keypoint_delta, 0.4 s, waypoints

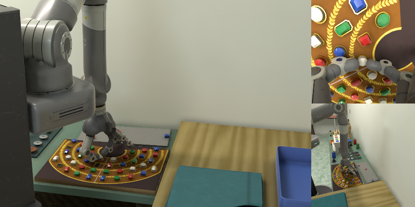R -178 862 1624, 4 100 4, 68 -5 73, 12, tips 0 -20 158, 30 118 163, 0 16 160, -30 121 160. Base. Camera 892, 1 37 93, 100 -2 0

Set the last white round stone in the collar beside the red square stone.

R504489503501500504508497511t500497500i500502498m500503500r500501499 B500500500
